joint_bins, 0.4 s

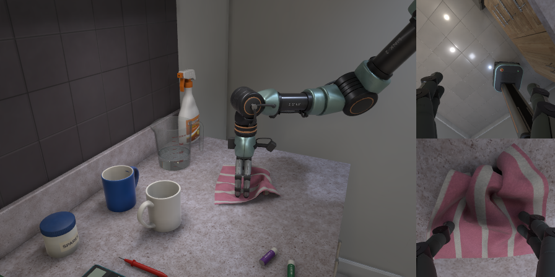R joints 9 30 85 -150 95 115, 461 -424 16, 1 1 -100, 46 89 1, 99, tips 0 -58 146, 12 59 147, -12 58 147. L joints -19 136 122 -58 50 -62, 411 362 303, 0 0 -100, 0 -100 0, 126, tips 0 75 145, 12 -74 147, -12 -74 147. Torso joints 884. Camera 814 288 495, -30 -86 -40, -94 33 0

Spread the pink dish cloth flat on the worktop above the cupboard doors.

130 127 125 127 127 127 255 128 121 127 128 131 129 128 131 129 129 127 129 127 129 129 255 128 128 128 128 128 128 128 128 128 128
